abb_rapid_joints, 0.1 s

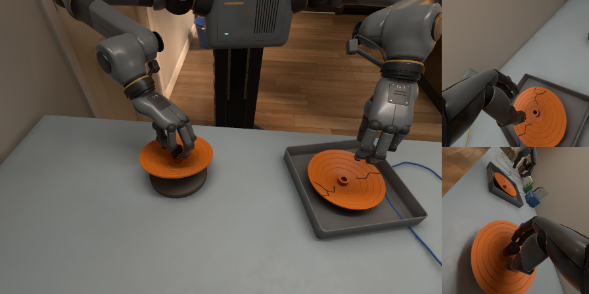R joints 50 94 -52 124 93 -39 -13, 559 -240 80, 20 -3 -98, 57 81 9, 41, tips 17 18 123, 26 76 124, 6 75 125, -13 40 67. L joints 77 71 -68 109 73 -59 40, 641 151 137, 1 0 -100, -93 37 -1, 40, tips 17 -18 124, 26 -75 124, 6 -75 124, -13 -41 67. Torso joints 516. Base. Camera 976 -170 517, -68 6 -73, 9 100 0
T_ROB_R: MoveAbsJ [50.3,93.8,-51.9,124.1,93.5,-38.5,-13.4], vmax, fine, tool0;
T_ROB_R: g_MoveTo 40.9;
T_ROB_R: Set_thumb [17.1,18.1,123.4];
T_ROB_R: Set_index [26.2,76.0,124.3];
T_ROB_R: Set_middle [5.6,75.1,124.9];
T_ROB_R: Set_ring [-13.1,40.0,66.6];
T_ROB_L: MoveAbsJ [77.1,70.6,-68.0,109.1,73.5,-59.1,39.6], vmax, fine, tool0;
T_ROB_L: g_MoveTo 40.1;
T_ROB_L: Set_thumb [17.2,-18.4,123.6];
T_ROB_L: Set_index [26.1,-75.3,124.5];
T_ROB_L: Set_middle [5.6,-74.8,124.3];
T_ROB_L: Set_ring [-13.1,-40.5,66.6];
Set_torso [515.8];
Set_base [0.0,0.0,0.0];

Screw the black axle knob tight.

T_ROB_R: MoveAbsJ [53.1,87.2,-48.6,114.0,111.9,-53.3,-45.7], vmax, fine, tool0;
T_ROB_R: g_MoveTo 40.7;
T_ROB_R: Set_thumb [17.1,18.2,123.4];
T_ROB_R: Set_index [26.3,76.3,124.4];
T_ROB_R: Set_middle [5.6,74.9,124.9];
T_ROB_R: Set_ring [-13.3,40.7,66.1];
T_ROB_L: g_MoveTo 40.4;
T_ROB_L: Set_thumb [17.3,-18.5,123.6];
T_ROB_L: Set_index [26.2,-75.3,124.4];
T_ROB_L: Set_middle [5.6,-74.9,124.3];
T_ROB_L: Set_ring [-13.2,-40.7,66.0];
